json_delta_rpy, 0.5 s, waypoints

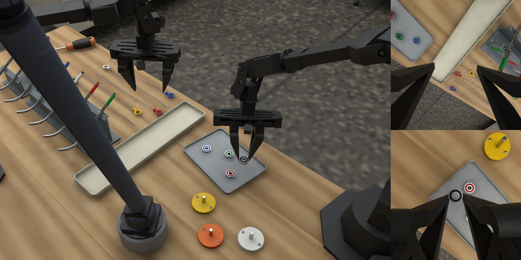R 199 -193 55, -34 -2 -94, -11 99 2, 21. L 280 41 168, -5 -1 -100, 0 100 -1, 66. Camera -386 -172 694, 71 11 -70, 15 -99 -1

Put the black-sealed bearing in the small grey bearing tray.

{"right": {"position": {"x": 9.9, "y": -8.6, "z": -20.1}, "rotation": {"roll": -0.3, "pitch": 0.0, "yaw": -0.1}, "grip": 0.25}, "left": {"position": {"x": 0.0, "y": -0.2, "z": -0.2}, "rotation": {"roll": 0.0, "pitch": 0.0, "yaw": -0.1}}}
